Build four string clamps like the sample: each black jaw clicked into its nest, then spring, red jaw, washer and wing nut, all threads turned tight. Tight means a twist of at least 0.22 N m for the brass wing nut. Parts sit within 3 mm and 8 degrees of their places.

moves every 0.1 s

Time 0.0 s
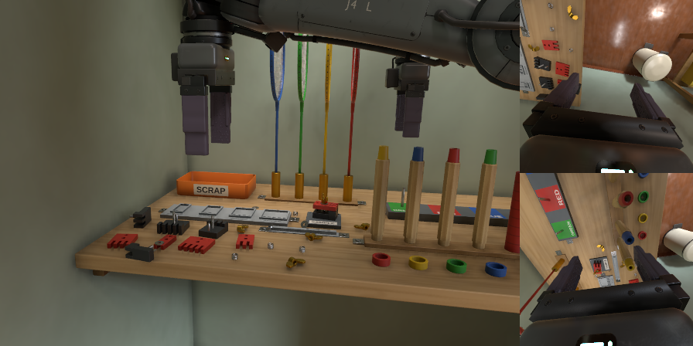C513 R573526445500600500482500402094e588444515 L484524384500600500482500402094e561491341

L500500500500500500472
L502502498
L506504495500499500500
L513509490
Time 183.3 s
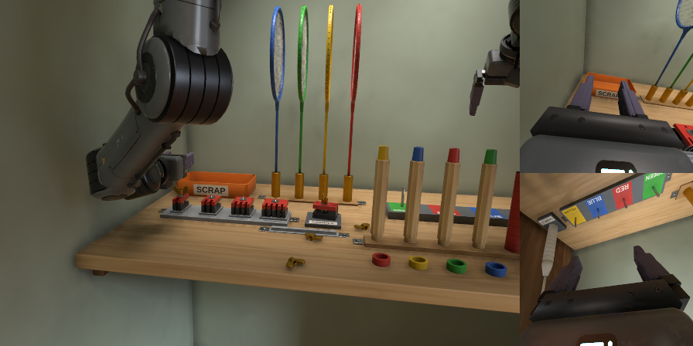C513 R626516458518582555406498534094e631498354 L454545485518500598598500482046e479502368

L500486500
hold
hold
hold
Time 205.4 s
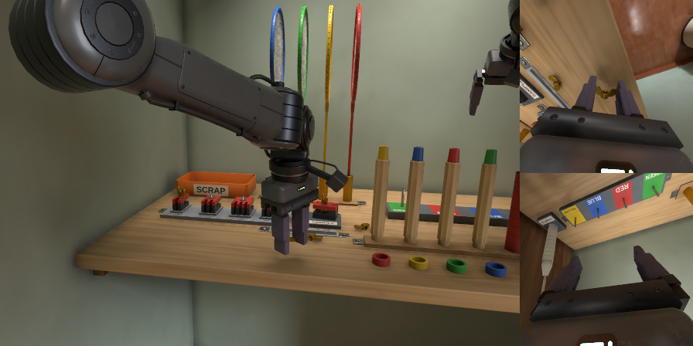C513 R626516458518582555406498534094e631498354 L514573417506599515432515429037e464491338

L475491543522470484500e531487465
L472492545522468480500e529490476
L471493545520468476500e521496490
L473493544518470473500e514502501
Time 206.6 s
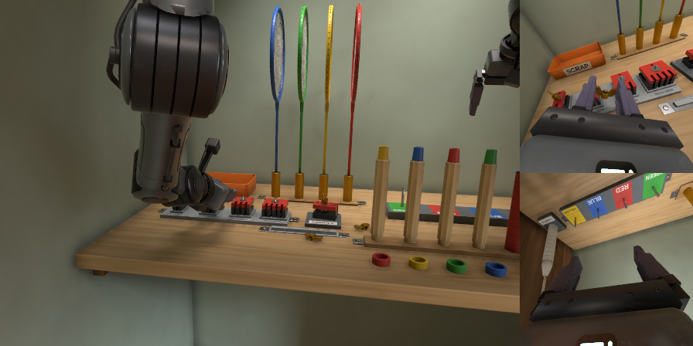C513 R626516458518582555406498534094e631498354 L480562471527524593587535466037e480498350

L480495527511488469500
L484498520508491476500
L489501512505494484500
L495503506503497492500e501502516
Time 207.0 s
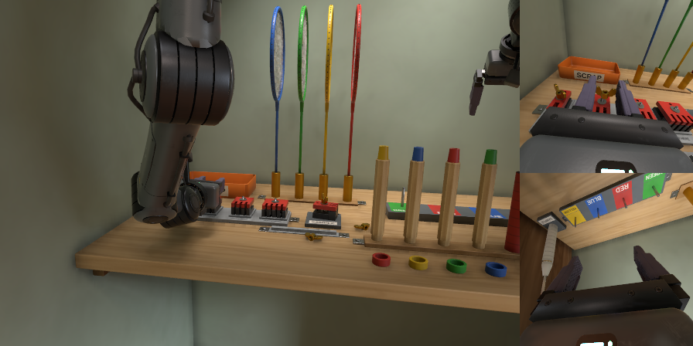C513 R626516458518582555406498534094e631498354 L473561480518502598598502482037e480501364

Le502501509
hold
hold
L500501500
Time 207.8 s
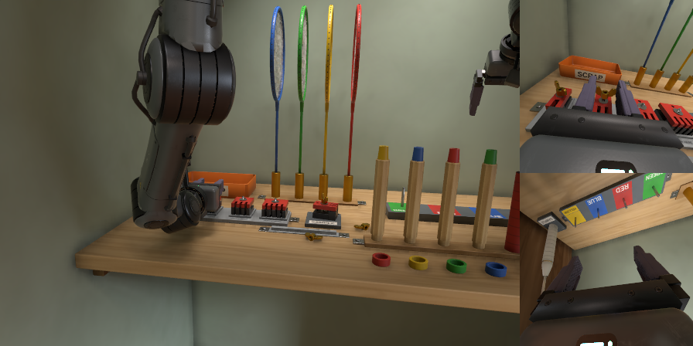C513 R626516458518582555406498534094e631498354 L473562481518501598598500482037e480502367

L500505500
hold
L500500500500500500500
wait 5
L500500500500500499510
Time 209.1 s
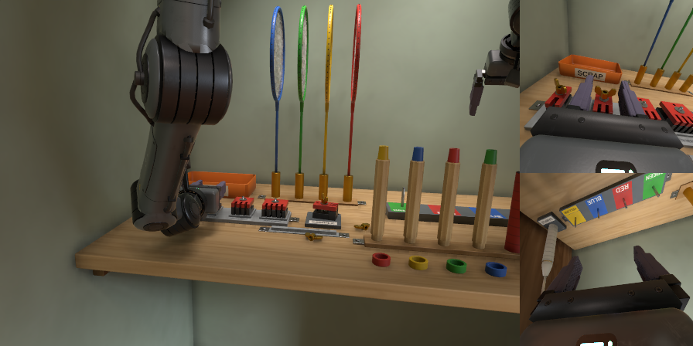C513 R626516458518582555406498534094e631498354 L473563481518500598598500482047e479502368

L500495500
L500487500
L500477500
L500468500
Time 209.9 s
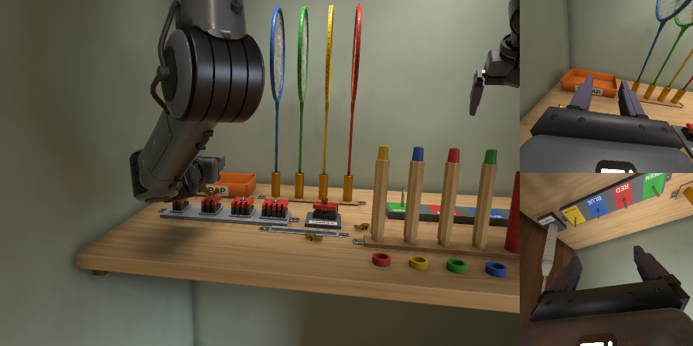C513 R626516458518582555406498534094e631498354 L472547481518501598598500482047e488500359

hold
L501500500
hold
hold
hold
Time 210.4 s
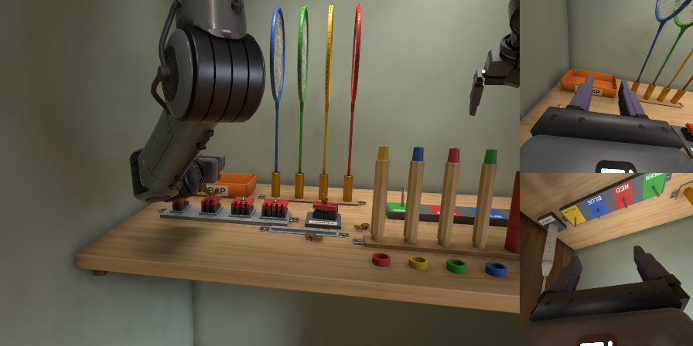C513 R626516458518582555406498534094e631498354 L472547481518501598598500482047e488500358

L500501502499501502500
L501504505498501504500
L502506508496501507500
L503509512494501511500
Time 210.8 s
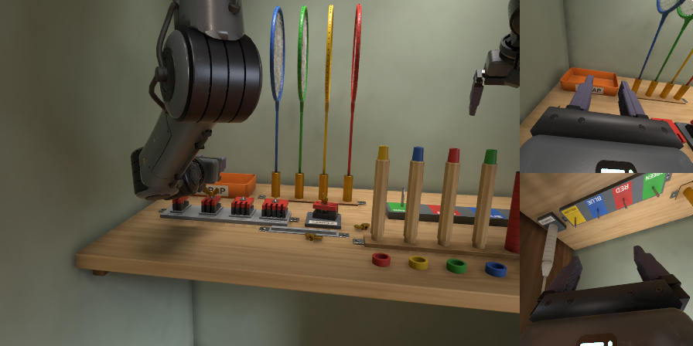C513 R626516458518582555406498534094e631498354 L473549483519505598598505481047e488500359

L503511515493501515500
L502513517491502518500
L501515518489503520500
L501515519488504523500
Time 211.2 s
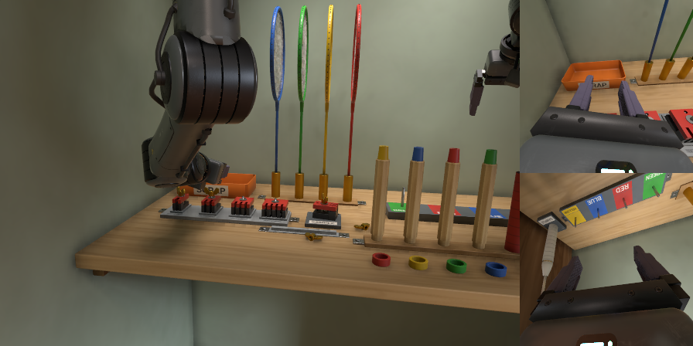C513 R626516458518582555406498534094e631498354 L474554490518523596593528476047e486501363

L500515519487505525500
L498515517485505525500e500502514
L496514514483506525500e501501515
L496511511482507525500e499501515
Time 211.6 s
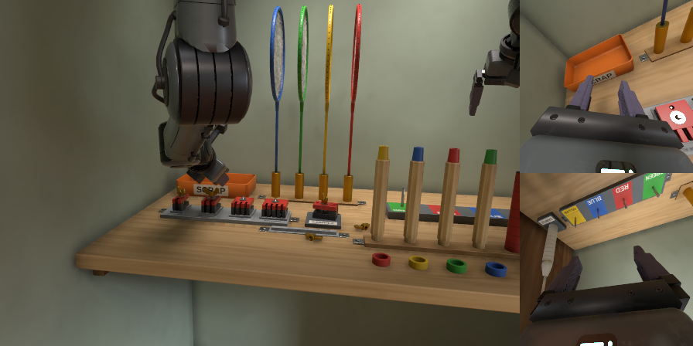C513 R626516458518582555406498534094e631498354 L473561498512550586574554459047e485502369

L496508508481509525500e497501516
L496506503480510523500e497501516
L496502499479511521500e497500516
L495498495478511519500e496500517
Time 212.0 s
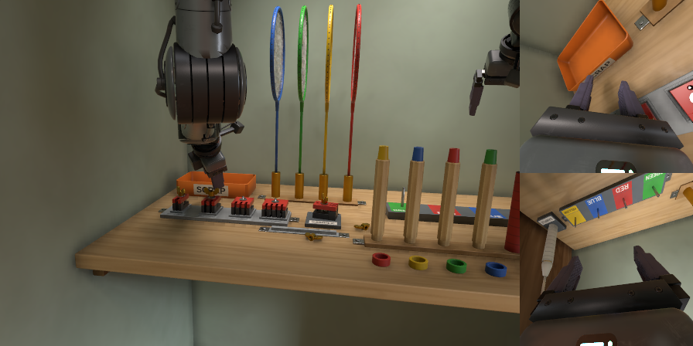C513 R626516458518582555406498534094e631498354 L471563500501575566544559432047e484502376

L492493492479512517500e494499517
L491489488479513515500e493499516
L492487485479513512500e492499516
L495485484479513509500e492499516
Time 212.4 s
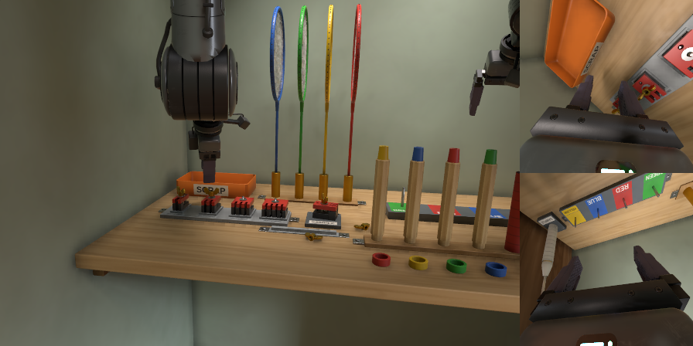C513 R626516458518582555406498534094e631498354 L468559495492591540517541410047e481502383

L498483483481513505500e492498515
L502483483483512502500e492497513
L505483484485511500500e493497513
L507484485486511498500e493498512
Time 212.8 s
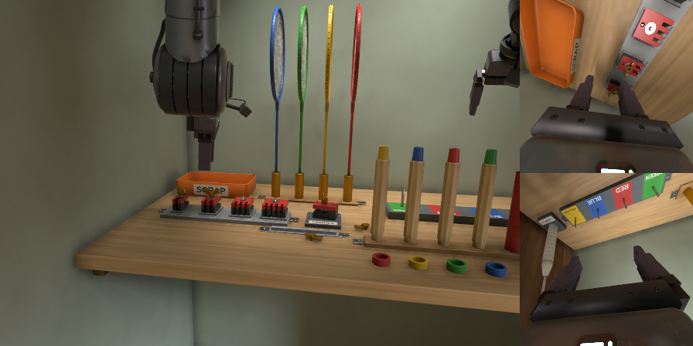C513 R626516458518582555406498534094e632497354 L468551487493598516497516401047e478501389

L508485487488510497500e494498510
L507487489491508497500e495498508
L506490491493506497500e496498506
L505493493495504498500
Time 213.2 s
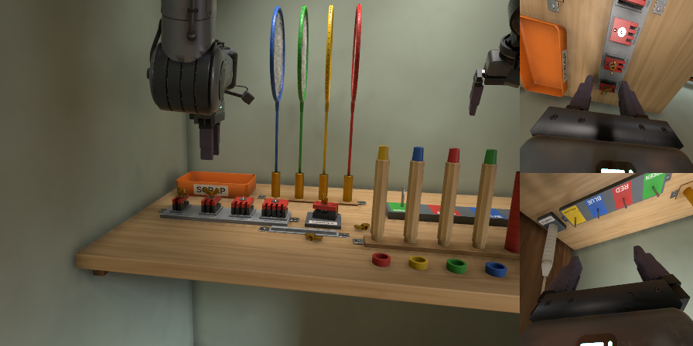C513 R626516458518582555406498534094e631498354 L472545482499600503485502401047e476500392

L503495497497502499500
L501498499499501499500
hold
hold
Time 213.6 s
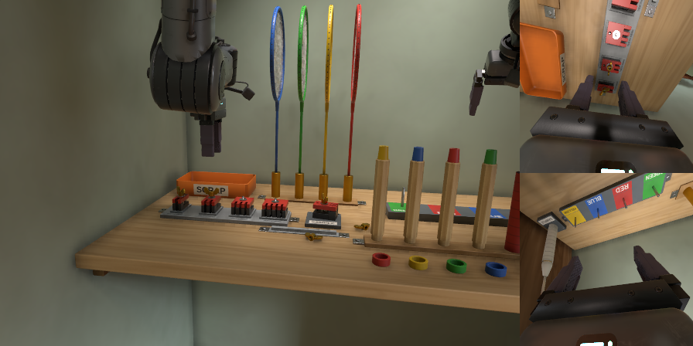C513 R626516458518582555406498534094e631498354 L473544482500600500482500402047e476500393

L501510499
L501520499499500500500
L501531499
L500536500
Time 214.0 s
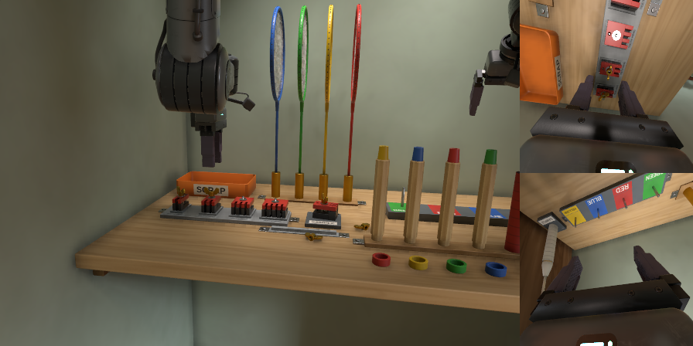C513 R626516458518582555406498534094e631498354 L473552481500600499482499402047e479500393

L500530500
L500519500
L499508500
L500502500
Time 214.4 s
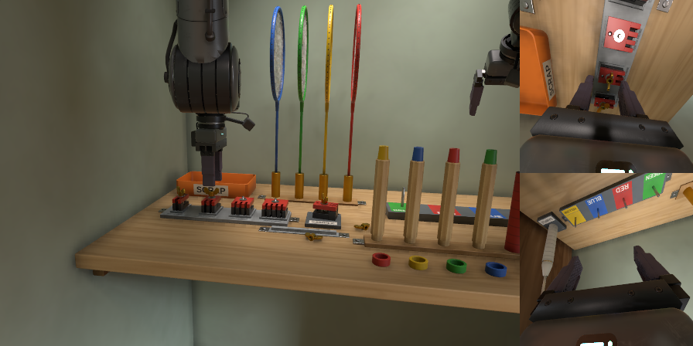C513 R626516458518582555406498534094e631498354 L473562481500600499482499402047e482500393

hold
hold
L500505500
L500510500
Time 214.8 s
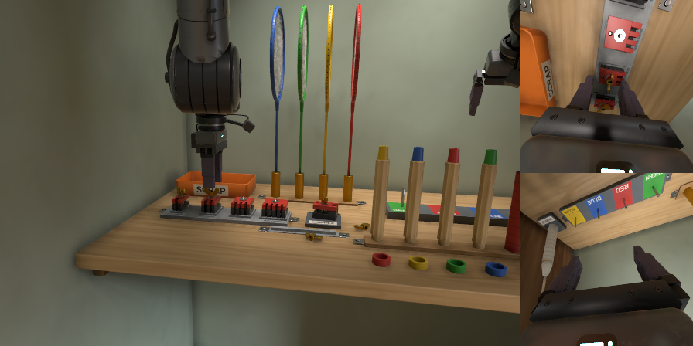C513 R626516458518582555406498534094e631498354 L473563481500600499482499402047e482500393

L500512501
L499511502
L494508503
L489505504
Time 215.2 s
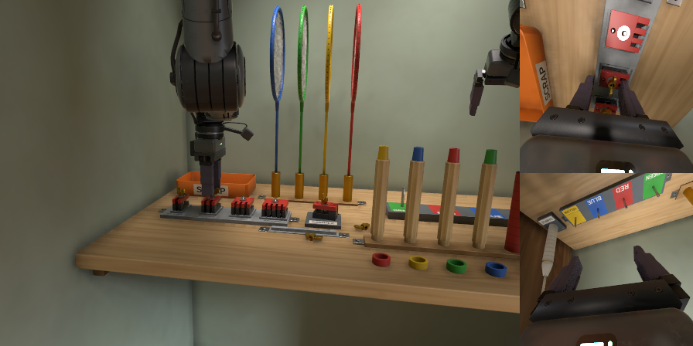C513 R626516458518582555406498534094e631498354 L472567482500600499482499402047e484500395

L486502505
L487501507
L494500517
L502500525
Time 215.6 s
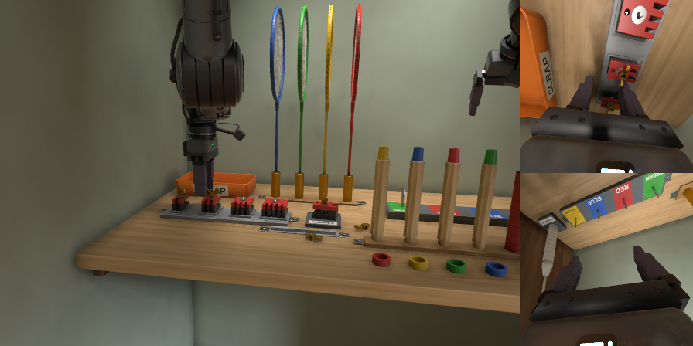C513 R626517458518582554406498534094e631498354 L467568487500600499482499402047e483499400

L510499519
L516498508
L522500498
L526501495
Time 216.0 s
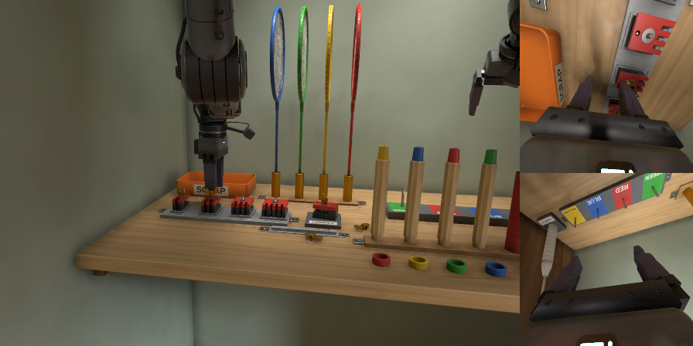C513 R626517458518582554406498534094e631498354 L474568490500600499482499402047e484497404

L525501495
L517501492
L505500482
L496500474500500500500
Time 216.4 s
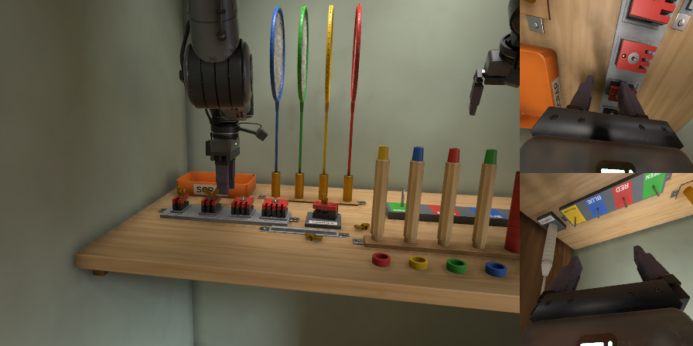C513 R626516458518582555406498534094e631498354 L480568485500600500482500402046e486499399

L489501480
L485501492
L479500502
L474499505
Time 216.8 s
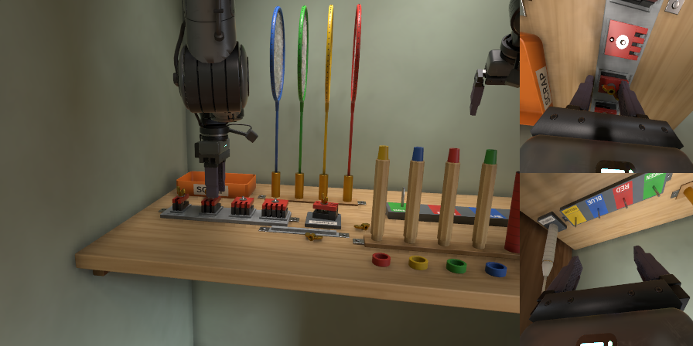C513 R626516458518582555406498534094e631498354 L473568482500600500482500402047e485500394

L475499506
L482500508
L495500518
L504500526
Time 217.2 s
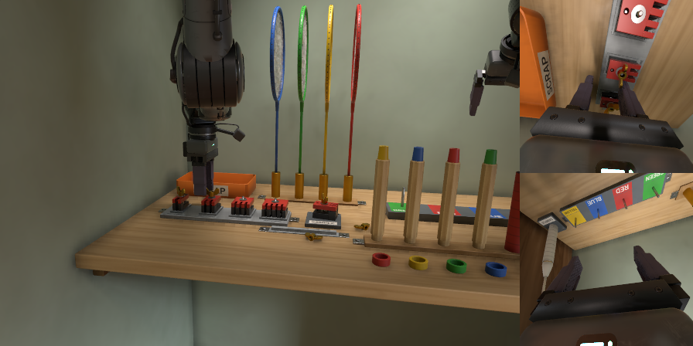C513 R626517457518582554406498534094e631498354 L467569487500600499482499402047e483499400

L510499520
L516498509
L522500499
L526501495
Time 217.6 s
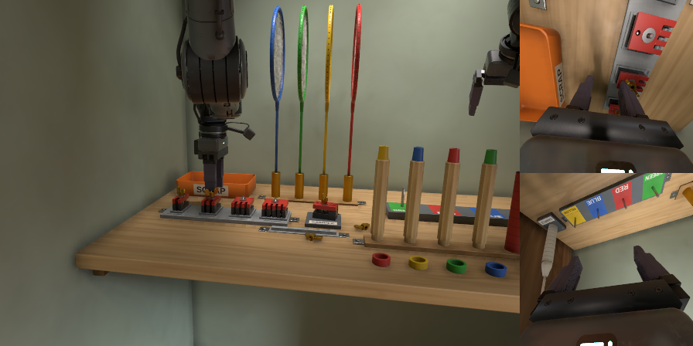C513 R626517458518582554406498534094e631498354 L474568490500600500482500402047e484497404

L525501495
L518501492
L505500482
L496500474
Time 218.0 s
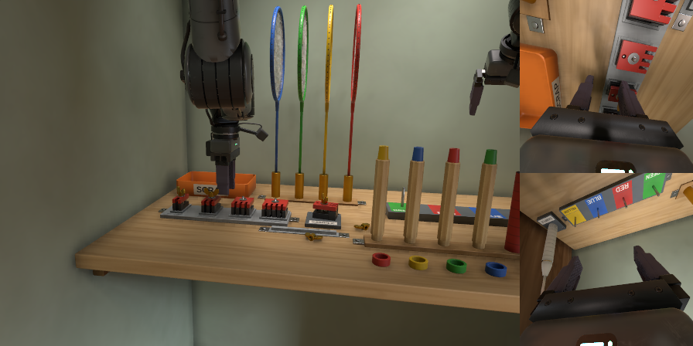C513 R626516458518582555406498534094e631498354 L480568485500600500482500402046e486499399

L489501480
L484501492
L478500502
L474500505
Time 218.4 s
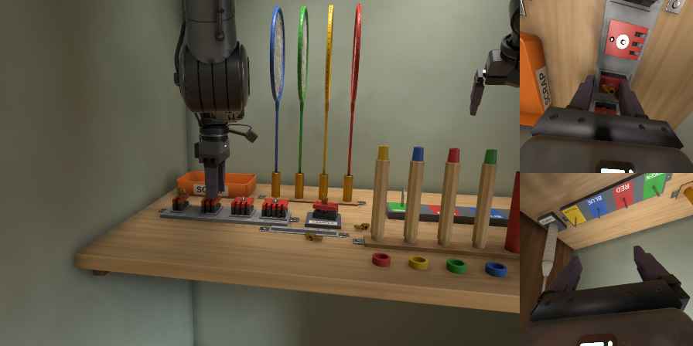C513 R626516458518582555406498534094e631498354 L475568482500600500482500402047e485500394

L476499506
L483499508
L494500518
L503500525
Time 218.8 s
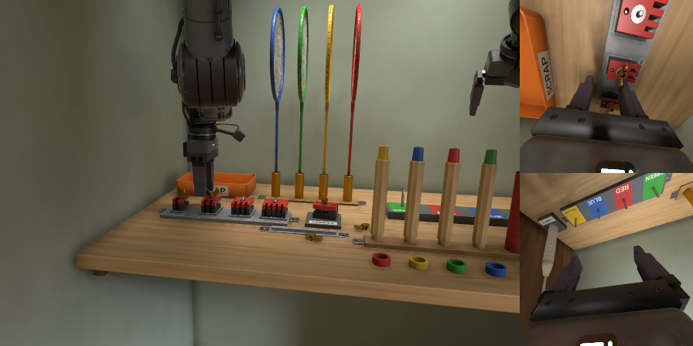C513 R626517458518582554406498534094e631498354 L467569487500600499482499402047e483499400

L510499520
L516499509
L522500499
L526501495
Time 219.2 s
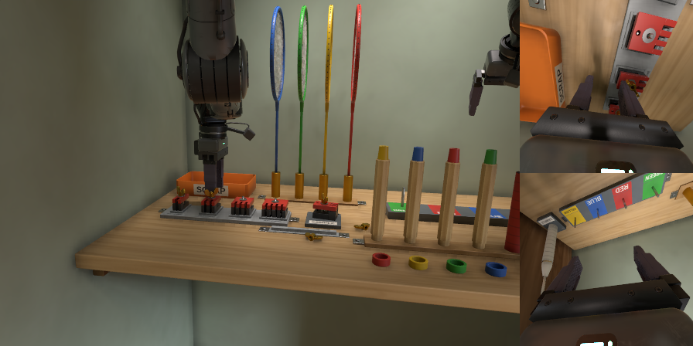C513 R626517458518582554406498534094e631498354 L474568490500600500482500402047e485497404

L525501495
L518500495
L508500496
hold
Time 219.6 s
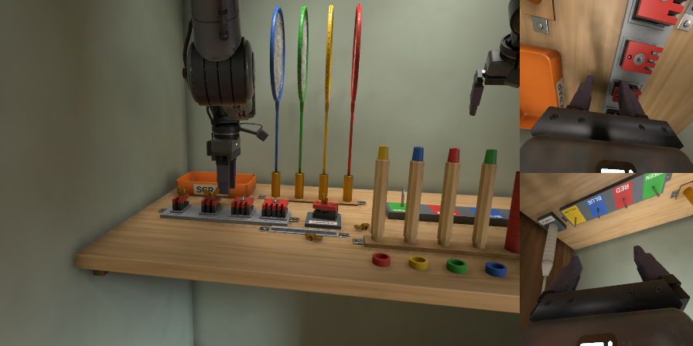C513 R626516458518582555406498534094e631498354 L481568489500600500482500402047e487498402

hold
hold
hold
L497500485
L494500474
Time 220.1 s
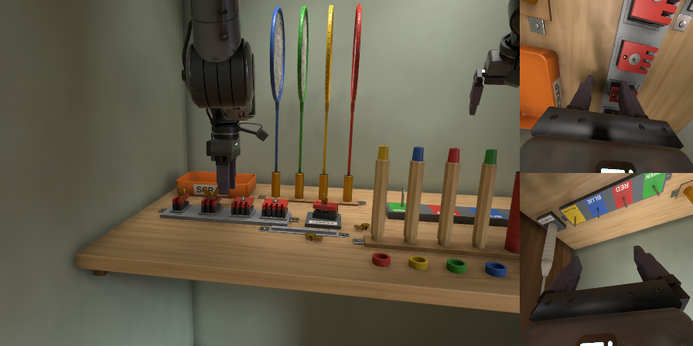C513 R626516458518582555406498534094e631498354 L480568485500600500482500402046e487499399

L488501478
L484502492
L479500503
L475499505
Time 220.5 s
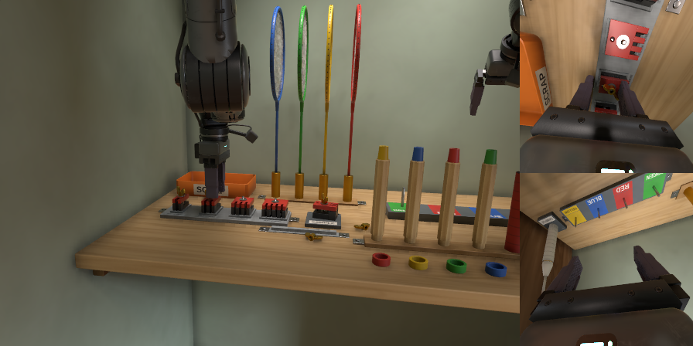C513 R626516458518582555406498534094e631498354 L473569482500600500482500402047e485500395

L475499506
L482500508
L495500517
L504500525
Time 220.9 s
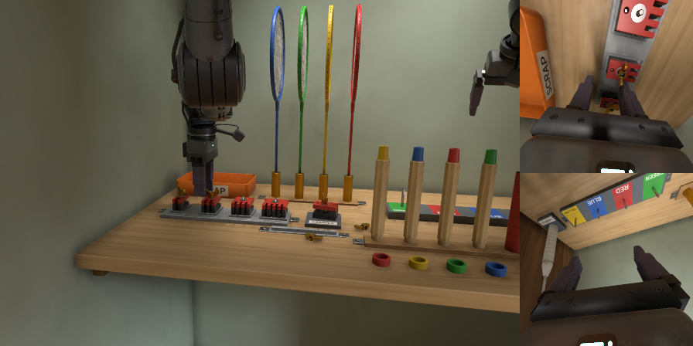C513 R626517458518582554406498534094e631498354 L467569487500600499482499402047e483499400

L511499520
L516499509
L522500500
L526500495
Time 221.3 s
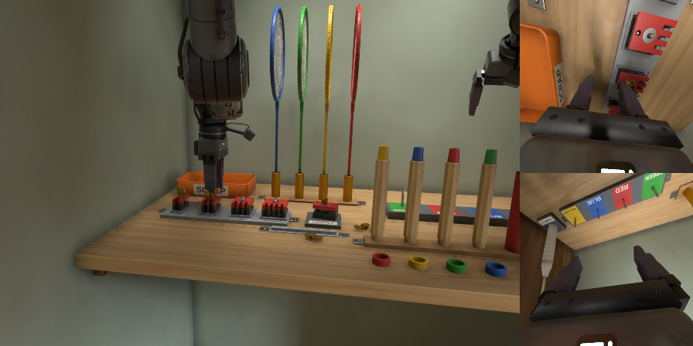C513 R626517458518582554406498534094e631498354 L474569490500600500482500402047e485497404

L525500495
L518501493
L505501483
L496500474
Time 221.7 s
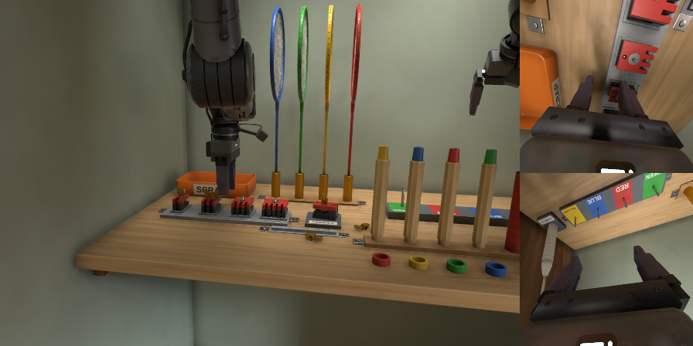C513 R626516458518582555406498534094e631498354 L480569485500600500482500402046e487499399

L489501480
L484501491
L478500502
L474500505
